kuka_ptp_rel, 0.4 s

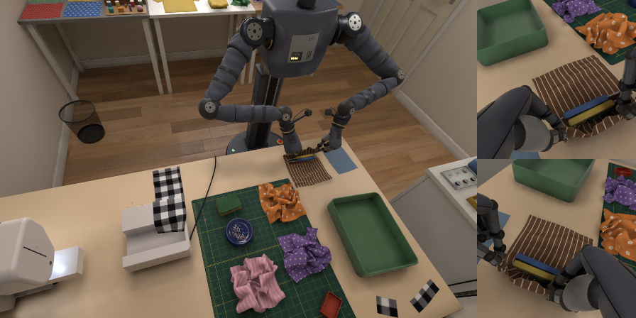R joints 41 42 -81 123 23 -66 95, 386 -41 805, -19 40 -90, 98 -2 -21, 0, tips 14 39 126, 17 50 125, 6 45 64, -10 43 57, -22 42 51. L joints 48 48 -86 120 30 -55 88, 403 69 804, -22 -38 -90, -98 8 20, 0, tips 15 -40 125, 16 -53 126, 6 -45 63, -10 -43 56, -22 -42 51. Torso joints 711. Base. Camera 954 -574 1677, -54 23 -81, 28 96 8

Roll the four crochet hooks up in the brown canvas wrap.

R: PTP_REL {A1 3.38, A2 -0.99, A3 1.59, A4 -4.25, A5 10.79, A6 0.61, A7 -4.23}
L: PTP_REL {A1 3.09, A2 -1.64, A3 0.52, A4 -3.86, A5 10.11, A6 -1.25, A7 -3.28}
